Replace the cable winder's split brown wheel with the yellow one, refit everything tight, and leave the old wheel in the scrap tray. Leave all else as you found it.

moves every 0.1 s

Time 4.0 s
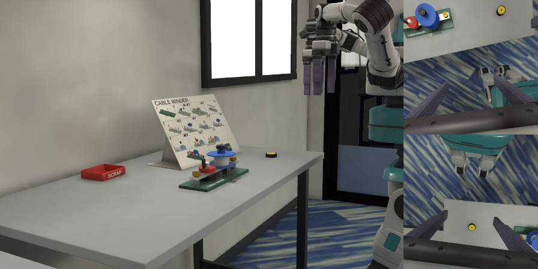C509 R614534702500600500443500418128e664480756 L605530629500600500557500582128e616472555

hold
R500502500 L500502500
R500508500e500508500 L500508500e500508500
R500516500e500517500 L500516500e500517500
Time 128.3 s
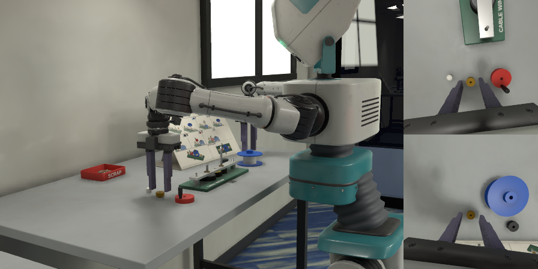C509 R549596714500600500430500429048e623531698 L466598577500600500587500451045e484522505

hold
R500501499
hold
hold
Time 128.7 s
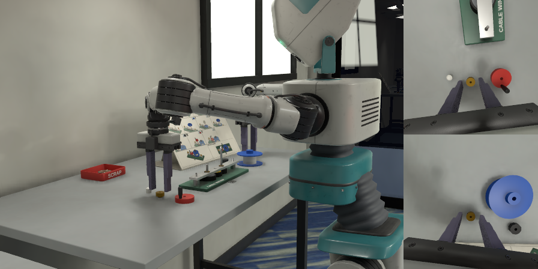C509 R549598714500600500430500429048e623532698 L466598577500600500587500451045e484522505

R499505500 L500505500
R499510500 L500510499
R499511500 L499512499e500500499
R500509500 L499510500
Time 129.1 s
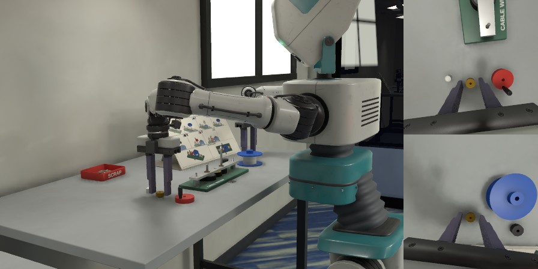C509 R549601714500600500430500429048e623533698 L466601577500600499587500451045e484522505

R500506500 L500505501
R500502500
hold
R500499500500500500460 L500500500500500500460
R500500500500500500460 L500500500500500500460
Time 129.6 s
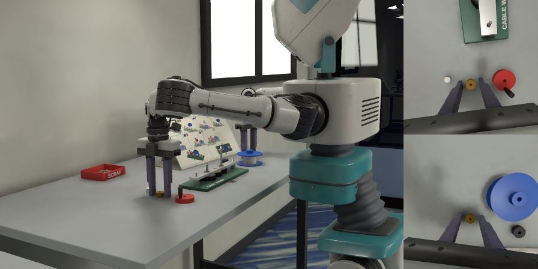C509 R549602714500600500430500429048e622533698 L466602577500600499587500451045e484523505

R500500500500500500460 L500500500500500500460
hold
R500500500500500500473 L500500500500500500462
hold
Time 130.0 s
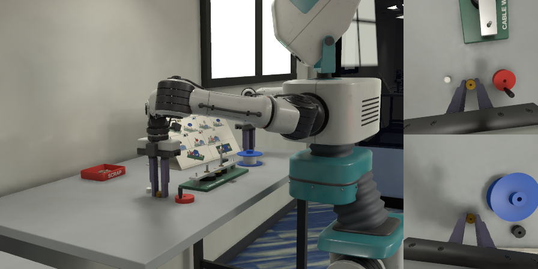C509 R549602714500600500430500429024e622533698 L466602577500600499587500451024e484523505

hold
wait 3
R500491499500498500500 L500492500
R499481496500496500500 L502483501500501500500
R495472486500492500500 L509473506500504500500
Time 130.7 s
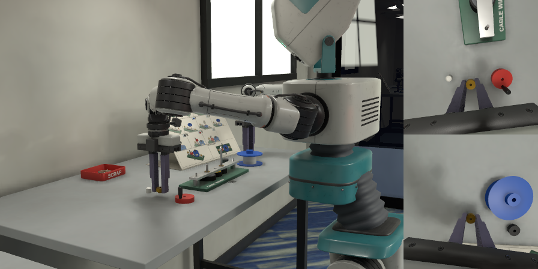C509 R549597712500600500433500426024e623532698 L467597577500600500587500450024e484521505

R491468474500487500500 L517467513500506500500
R487470464500484499500 L526469520500507500500
R485476457499483499500 L533476525500507500500
R484482453499484500500 L536483528500507500500
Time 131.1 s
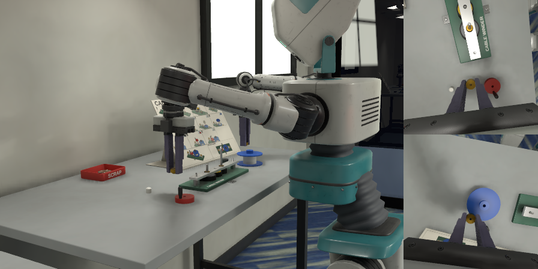C509 R542585696500600500453500412024e618527697 L479585587499600500581500441024e485516511

R483487452500484500500e481490495 L537489529500508499500
R483490451500484500500e476489493 L534498527500507499500
R482493451499483500500 L528505522501505499500e501494523
R482497450499483500500 L518510513501504499500
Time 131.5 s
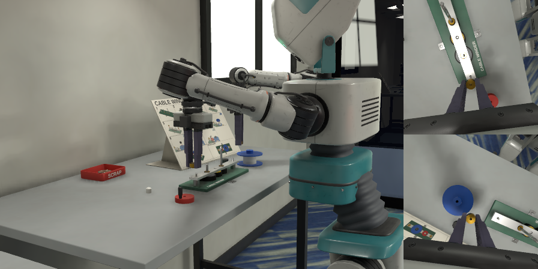C509 R534581674500600500477500403024e608523695 L493585597500600500575500434024e485512522

R482501451499484500500 L508512506
R484507454499485500500 L502509501500501500500
R486512461500486500500
R491515475500490501500
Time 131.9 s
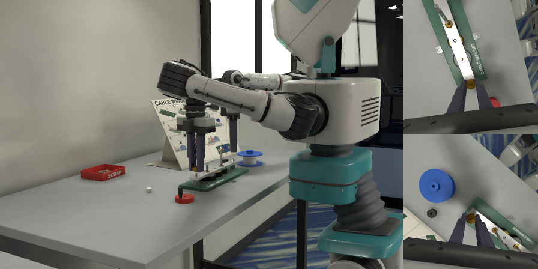C509 R528585655500600501499501400024e595524690 L494588598500600500574500432024e484513524

R496515489499495501500
R499510498499498500500
hold
hold
hold
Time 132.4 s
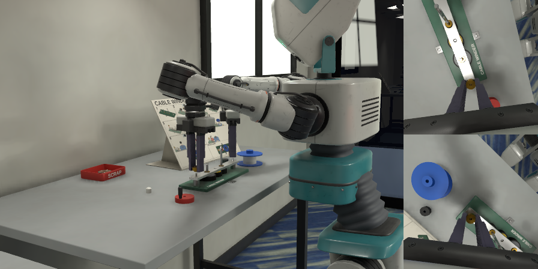C509 R527588654500600500502500400024e593526689 L494588598500600500574500432024e484513524

hold
R501501500 L499501501
R501502500 L499502501
R501503500 L500504500
R500504500 L500504500
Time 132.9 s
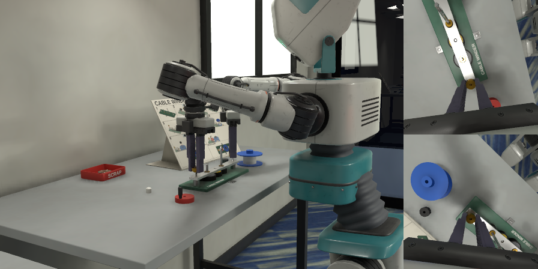C509 R528589654500600500502500400024e594526689 L494589598500600500574500432024e484513524

R500505500 L500504500
R500505500 L500504500
R500504500 L500505500
R500503500 L500504500
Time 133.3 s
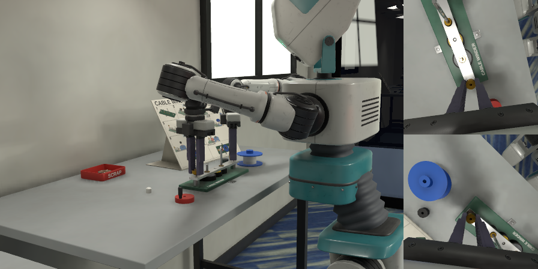C509 R527591654500600500502500400024e594527690 L494591598500600500574500432024e484514525

L500503500
R500501500
hold
hold
R500501500500522500500 L500501500500521500500
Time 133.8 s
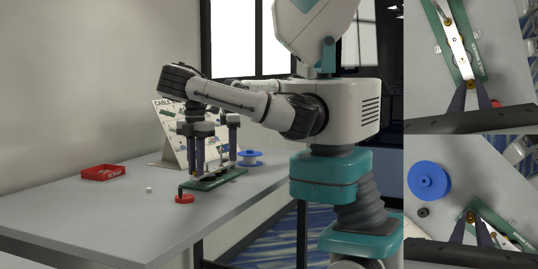C509 R527591654500600500502500400024e593528690 L494591598500600500574500432024e484514525

R500501500500543500500e501496500 L500501500500543500500
R500501500500550500500 L500501500500551500500
R500501500500551500500 L499501500500551500500
R500501500500551500500 L499501500500551500500
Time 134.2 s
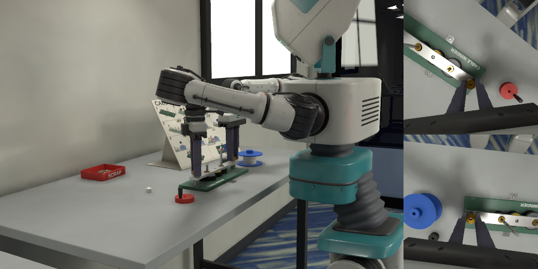C509 R527591654500600500436500423024e594526689 L494591598500600499512499401024e483517525

R500501500500551500500e500495499 L499501500500551500500
R500501500500552500500 L499501500500551500500e499503498
R500501500500552500500 L499501500500551500500
R500501500500551500500 L500501500500552500500
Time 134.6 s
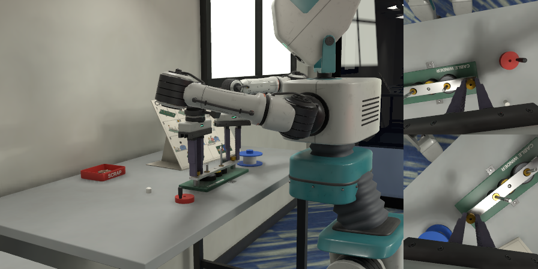C509 R528591654500600500400500491024e594524689 L494592598500600500439499421024e482519524

R500501500500551500500 L500501500500551500500
R500501500500551500500e501494499 L499501500500551500500
R500501500500551500500 L499501500500551500500
R500501500500551500500 L500501500500551500500e500501500
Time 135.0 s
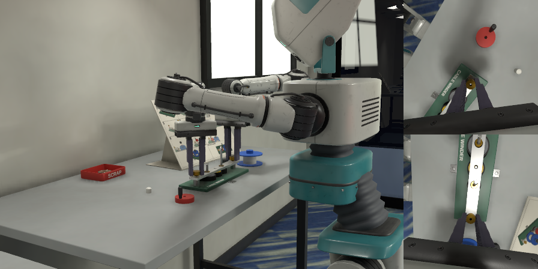C509 R528591654500600500423500563024e594522689 L494592598500600500401500487024e482522524

R500501500500551500500 L500501500500551500500
R500501500500551500500 L500501500500551500500
R500501500500551500500 L500501500500551500500
R500501500500551500500e500492498 L500501500500551500500
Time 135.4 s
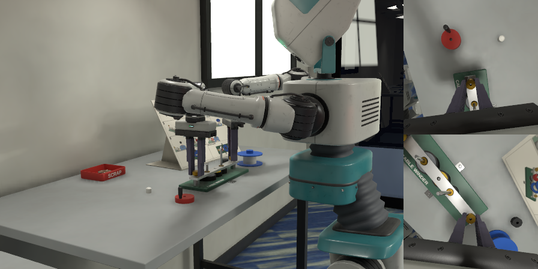C509 R528592654500600500480500598024e594520689 L494592598500600500415500552024e482524524

R500501500500551500500 L500501500500551500500
R500501500500551500500 L500501500500551500500
R500501500500551500500 L500501500500551500500e500501501
R500501500500551500500 L500501500500551500500
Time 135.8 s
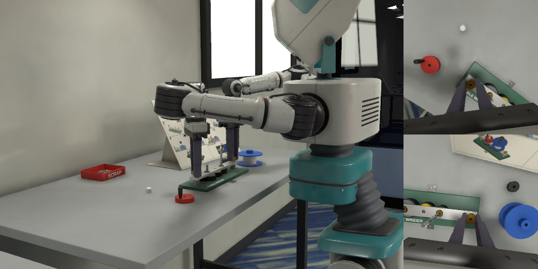C509 R528592654500600500562500578024e594517688 L494592598500600501485500599024e481525524

R500501500500551500500 L500501500500551500500
R500501500500551500500e500491497 L500501500500551500500
R500501500500551500500 L500501500500551500500
R500501500500551500500 L500501500500551500500
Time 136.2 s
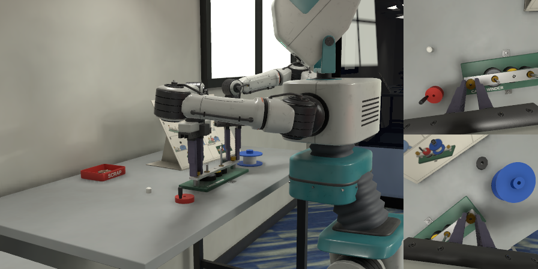C509 R528592654500600500598500521024e594514687 L494592598500600500551500586024e481527524

R500501500500551500500 L500501500500551500500
R501501500500551500500 L500501500500551500500e500500500
R501501500500548500500 L500501500500548500500
R501501500500529500500 L500501500500530500500
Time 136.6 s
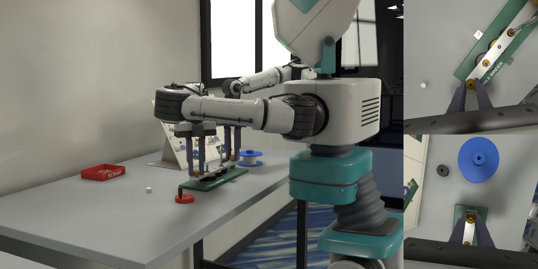C509 R527592654500600500585500447024e594511686 L494592598501600500597499526024e481528524

R501501500500510500500
hold
L500501500500500500500
R500500500500500500500
hold
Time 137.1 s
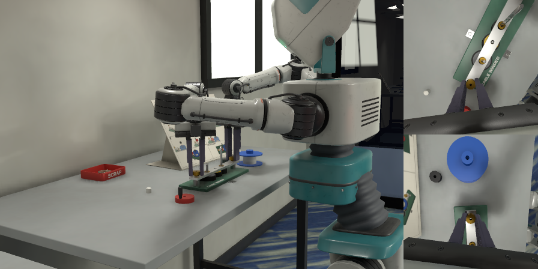C509 R527592654500600500574500433024e594511685 L494592598500600500600500508024e481528524

hold
hold
R500500500500500500513 L500501500500500500513
hold
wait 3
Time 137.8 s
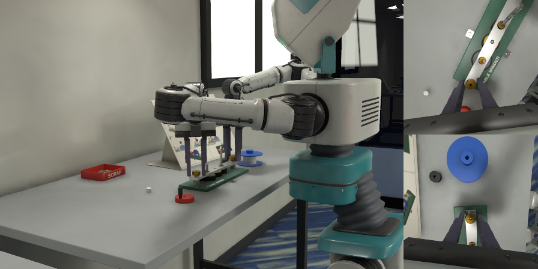C509 R528592654500600500574500433037e594511685 L494592598501600500600499508037e481528524

hold
R500500500500498500500 L500499500500498500500
R500500500500481500500 L500499500500482500500
R500501500500461500500 L500500500500461500500
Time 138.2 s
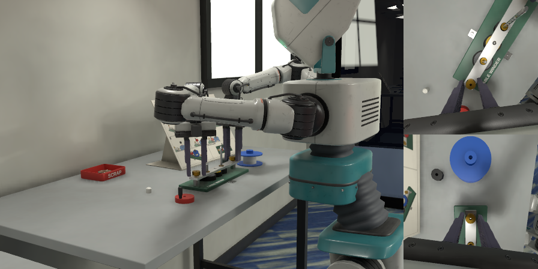C509 R527592654500600500581500442037e594511686 L494592598501600500598500519037e481528524

R501501500500451500500 L500500500500451500500
R500500500500449500500 L499500500500449500500
R500500500500449500500 L500500500500449500500e501493499
R500500500500449500500 L500500500500449500500
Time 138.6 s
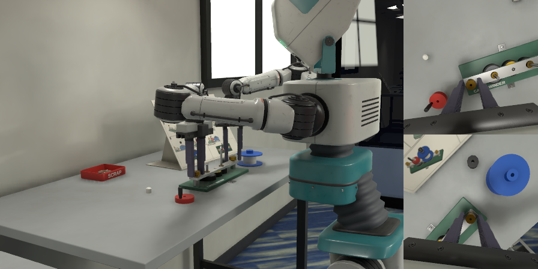C509 R528592654500600500599500514037e594515687 L494592598500600500557500582037e481527524

R500500500500449500500 L500500500500449500500
R500500500500449500500e500503501 L500500500500448500500
R500500500500448500500 L500500500500448500500
R500500500500448500500 L501500500500449500500
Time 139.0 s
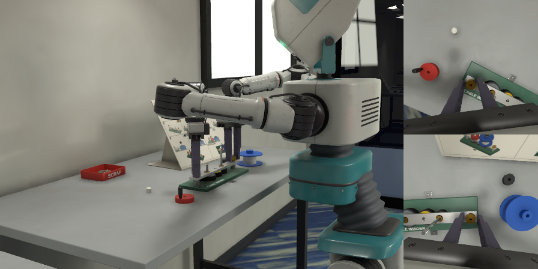C509 R528592654500600500560500580037e594518688 L494592598500600500482500598037e481525524

R500500500500449500500 L500500500500449500500
R500500500500449500500 L500500500500449500500e501494499
R500500500500449500500 L500500500500449500500
R500500500500449500500 L500500500500449500500
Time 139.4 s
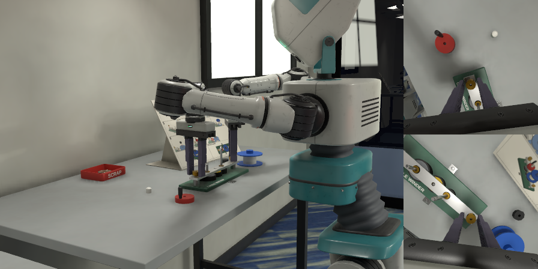C509 R528592654500600500486500599037e594521688 L494592598500600500418500558037e482523524

R500500500500449500500e500503501 L500500500500448500500
R500500500500448500500 L500500500500448500500
R500500500500448500500 L500499500501449500500
R500501500500449500500 L500500500501449500500e502492499
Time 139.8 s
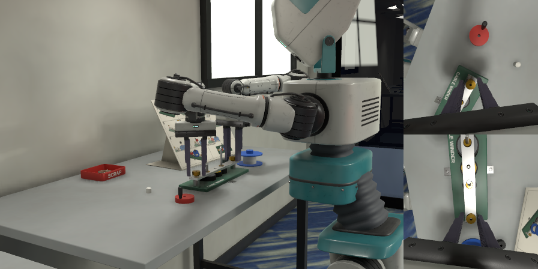C509 R528592654500600500420500560037e594523689 L494592598500600500402500483037e482522524

R500500500500449500500 L500500500500449500500
R500500500500449500500 L500500500500449500500
R500500500500449499500e500500500 L500500500500448500500
R500500500500449499500 L500500500500448500500
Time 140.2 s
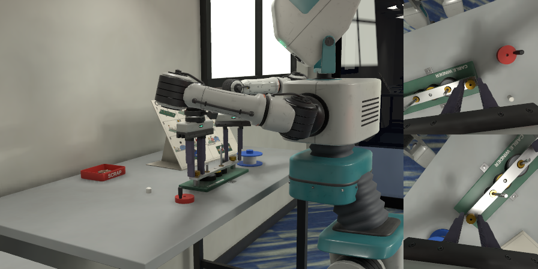C509 R528592654500600500401500486037e594524689 L494592598500600500443500418037e483519524

R500499500500448500500 L500499500500449500500
R500500500500450500500 L500500500500451500500
R500500500500466500500 L500500500500466500500
R499500500500487500500
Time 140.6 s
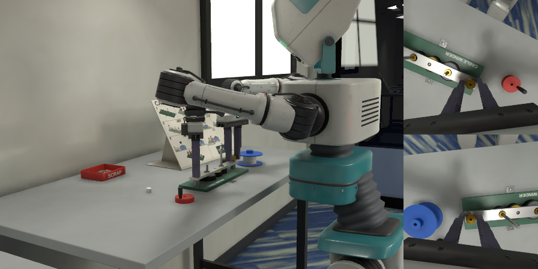C509 R528592654500600500432500427037e594526690 L494592598500600500507500400037e483518524

L500500500500498500500
R500500500500500500463 L500500500500500500463
hold
hold
